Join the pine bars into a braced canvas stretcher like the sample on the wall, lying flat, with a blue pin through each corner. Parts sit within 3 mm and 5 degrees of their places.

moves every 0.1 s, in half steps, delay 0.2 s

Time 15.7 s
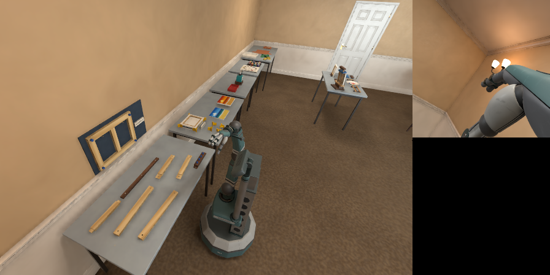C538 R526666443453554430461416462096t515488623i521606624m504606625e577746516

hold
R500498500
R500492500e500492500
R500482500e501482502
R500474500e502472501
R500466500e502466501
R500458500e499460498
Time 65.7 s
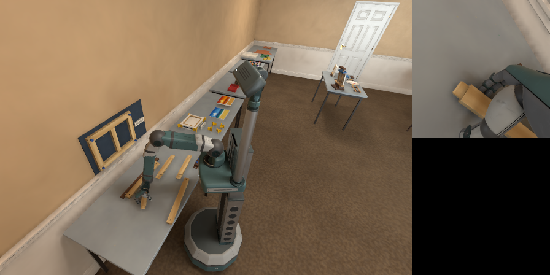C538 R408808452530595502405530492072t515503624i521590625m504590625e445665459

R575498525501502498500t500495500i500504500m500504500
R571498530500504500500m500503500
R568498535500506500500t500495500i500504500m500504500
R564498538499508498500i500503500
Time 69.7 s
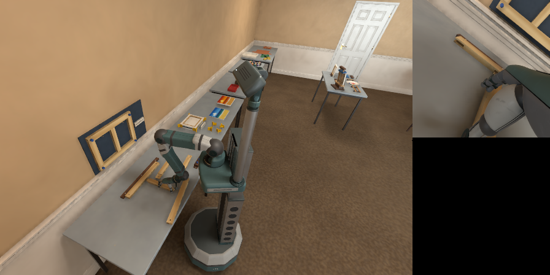C538 R441809481476597494409479535096t515488623i521605625m504606625e444685486

R503502526508502498500
R483500519
R473500514
R472500512
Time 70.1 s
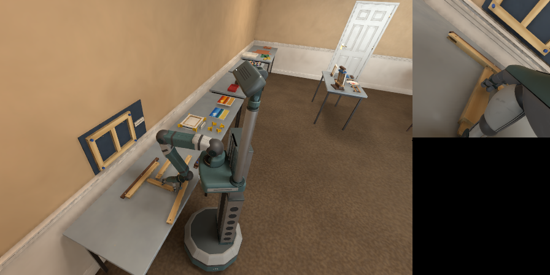C538 R443809486475597498410477536096t515488623i521605625m504606625e445686491

R474500511502500499500
R478500510
R481500507
R485498506
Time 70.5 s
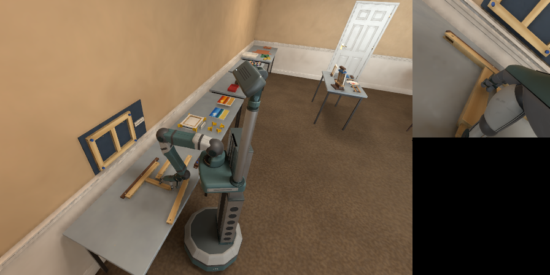C538 R438809488475597499410477536096t515488623i521605625m504606625e445683491

R491498505
hold
R498500501
hold
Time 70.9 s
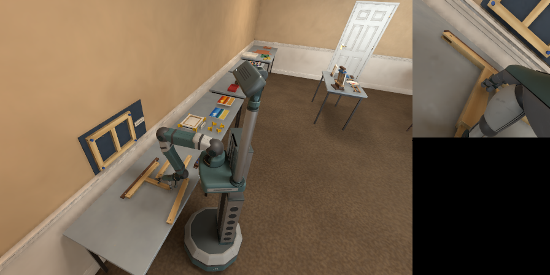C538 R436809489475597499410477536096t515486622i521605625m504606625e445682491

hold
R499500498t501503501
R497500497
hold
Rt500504501
R500500500500500500500
hold
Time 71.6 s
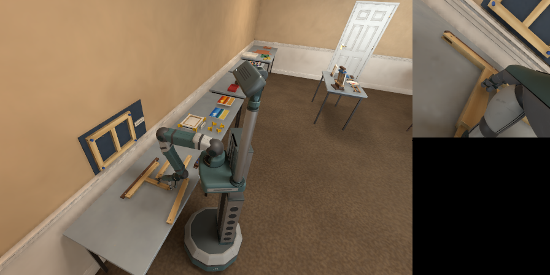C538 R435809489475597499409477536096t516486622i521605625m504606625e445682491

hold
Rt500504502
hold
hold
R508482498t500505502
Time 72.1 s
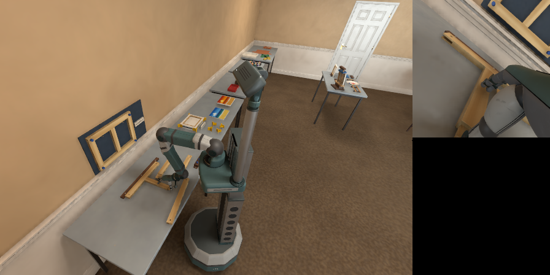C538 R436809489475597499409477536096t515487623i521605625m504606625e445682491

R512464499t500504501i500499500
R506456515503500497500t500505501i500496501m500499500
R497458534507502494500t500502501i500498501m500496500
R491468550508504492500t500505502i500501500m500499500
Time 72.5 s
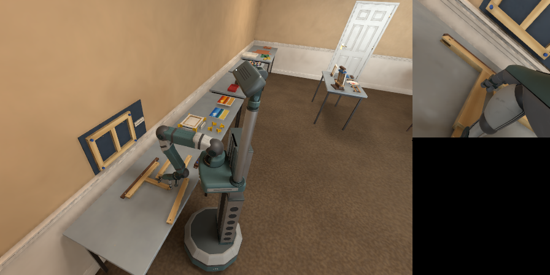C538 R437803490476597500409478536096t515491624i521600626m504606625e446676492

R488482555510502491500t500503500i500502499m500496500
R489494557510502491500i500500499m500495500
R489498559509502489500t499502499i500497499
R489498559509502489500t499500500i500498500m499500500
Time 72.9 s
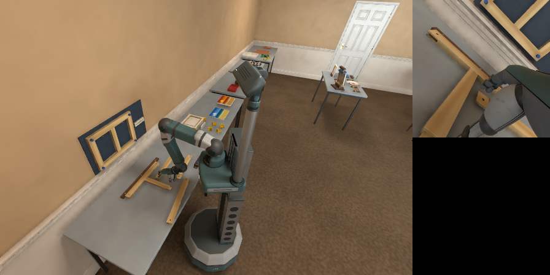C538 R435799501482598507409481536089t516496625i521599626m504601625e450667499

R489498559509500489500t500508501i500496501m500498500
R487500559510500491500t500504500i500496500m500495500
R487500559508500492500t500503500
R487498559508500490500t500502499i500498499m500495500
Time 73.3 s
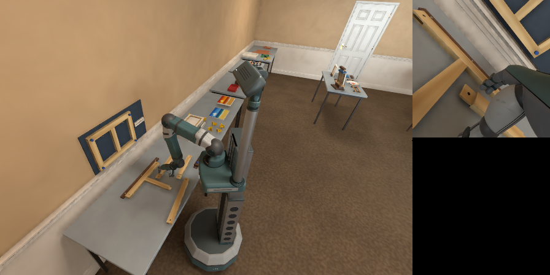C538 R433799513490598514408485536080t515501625i521595626m504597625e454663505

R489498559508498490500t500503500i500496500m500495500
R489500559508498490500t500504500i500496500m500495500
R489500559508498490500t500504500m500499500
R489500559508498490500t500514500i500491500m500496500
